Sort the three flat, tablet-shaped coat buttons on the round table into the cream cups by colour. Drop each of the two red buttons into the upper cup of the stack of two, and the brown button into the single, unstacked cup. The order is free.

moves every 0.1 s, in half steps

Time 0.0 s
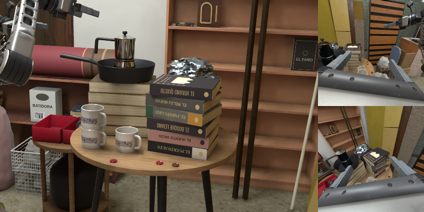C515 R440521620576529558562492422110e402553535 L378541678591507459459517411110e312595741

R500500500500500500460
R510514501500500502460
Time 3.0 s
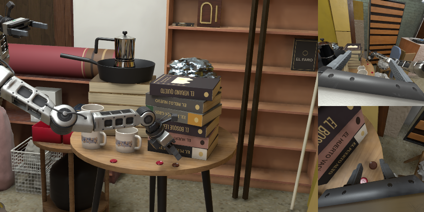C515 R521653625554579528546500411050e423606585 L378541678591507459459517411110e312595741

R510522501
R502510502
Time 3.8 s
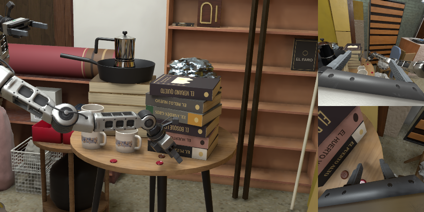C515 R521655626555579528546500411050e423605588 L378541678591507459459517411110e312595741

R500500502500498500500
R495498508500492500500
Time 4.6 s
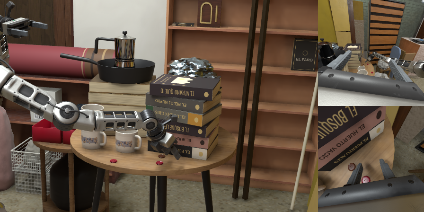C515 R517654632544578544571500430050e424604588 L378541678591507459459517411110e312595741

R471496544502466500500
R464496554500468500500
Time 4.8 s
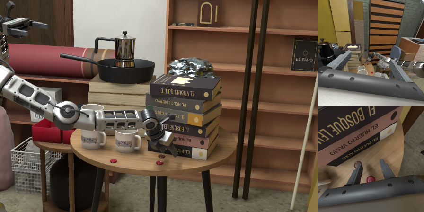C515 R514653637538578550579500439050e424603590 L378541678591507459459517411110e312595741

R460496561500470500500e493512518
R462500558500476500500
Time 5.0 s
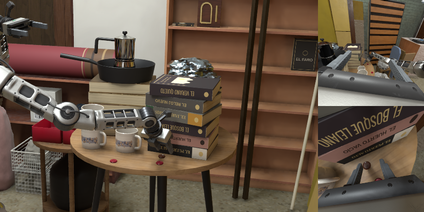C515 R510653644532578554585500448050e424605591 L378541678591507459459517411110e312595741

R471502544502484500500
R484508525500492500500
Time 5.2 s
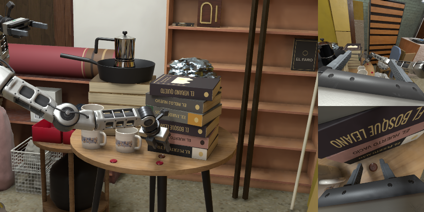C515 R507653647530578555588500452050e423606593 L378541678591507459459517411110e312595741

R493512508
hold
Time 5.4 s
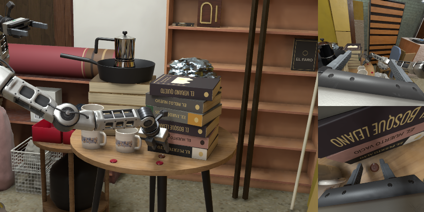C515 R507655648530578555588500453050e423606593 L378541678591507459459517411110e312595741

hold
hold
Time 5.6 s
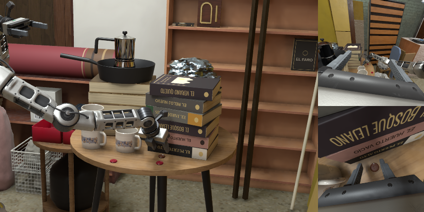C515 R507655648530578555588500453050e423606593 L378541678591507459459517411110e312595741

R504514496
R506528494
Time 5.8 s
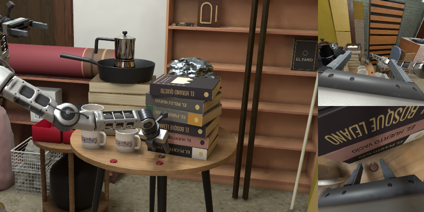C515 R507657648530578555588500453050e423606594 L378541678591507459459517411110e312595741

R504528496
R502520498500500498500
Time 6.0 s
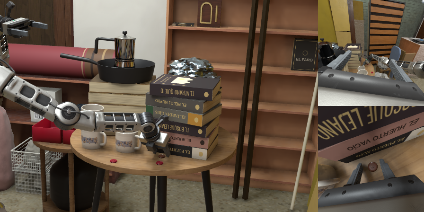C515 R507659648529578555588500453050e423606595 L378541678591507459459517411110e312595741

R502512498
R500508500500500500460
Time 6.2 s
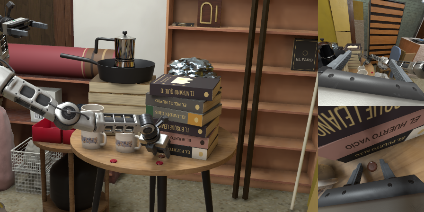C515 R507660648530577556588500453045e423606596 L378541678591507459459517411110e312595741

R500506500500500500460
R502506498500500500470
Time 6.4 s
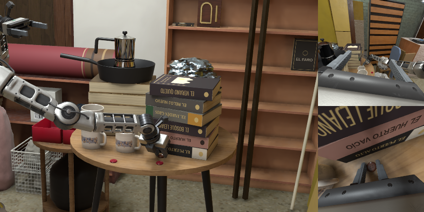C515 R507660648530577556588500453028e423606596 L377541678591507459459517411110e312595741

hold
hold
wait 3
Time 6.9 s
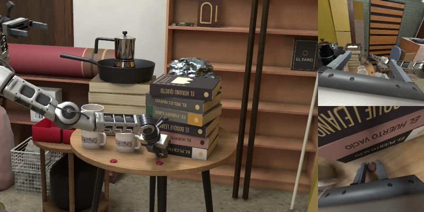C515 R508660648530577556588500453028e423605596 L377541678591507459459517411110e312595741

R496476496498498498500
R489444491498496498500
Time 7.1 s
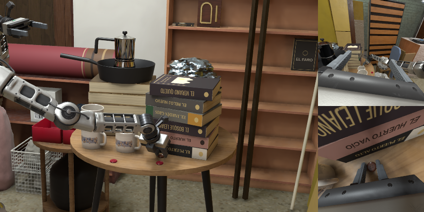C515 R507659647530577556588499453028e423606594 L378541678591507459459517411110e312595741

R475416484498492494500
R457408481499486492500e485512429
